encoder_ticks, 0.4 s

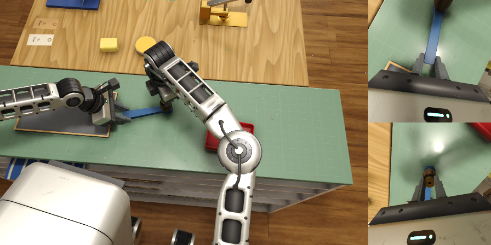R joints 104 -2 -100 55 -73 90 -79, 519 32 75, 0 0 -100, -72 -70 0, 23. L joints 114 54 -123 111 108 -43 -17, 461 151 17, 23 -47 -85, -90 -44 0, 27. Torso joints 353. Base. Camera 140 -127 843, 38 10 -92, 26 -97 0
3237,2028,911,2672,1223,3072,1152,23,3348,2664,654,3314,3275,1559,1855,27,353,0,0,2048

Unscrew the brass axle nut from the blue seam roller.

3228,2024,941,2661,1201,3096,788,0,3347,2664,655,3313,3276,1560,1855,0,353,0,0,2048
